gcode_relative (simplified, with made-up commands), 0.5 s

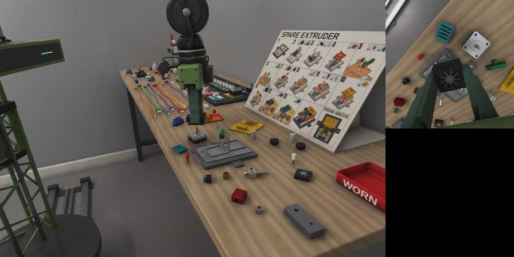R 724 -53 91, 2 -2 -100, -2 100 -2, 39. Base. Camera 846 -644 317, -21 90 -38, 98 20 -7

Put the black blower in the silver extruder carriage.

G91 G1 X25.9 Y-14.6 Z14.2 A1.6 B0.2 C16.5 S35.2
